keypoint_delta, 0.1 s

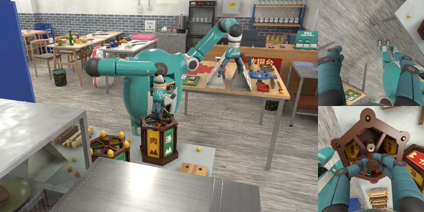R 2 533 1127, -2 100 -2, -37 -2 -93, 10, tips 0 -13 144, 12 11 146, -12 15 147. L 408 386 1386, 0 100 0, -92 0 -39, 126, tips 0 75 145, 12 -74 147, -12 -74 147. Base. Camera 756, 0 39 92, 100 0 0

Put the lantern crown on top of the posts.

R500505500496500491504500509t500531481i500476488m500471485 L500500500 B500500500
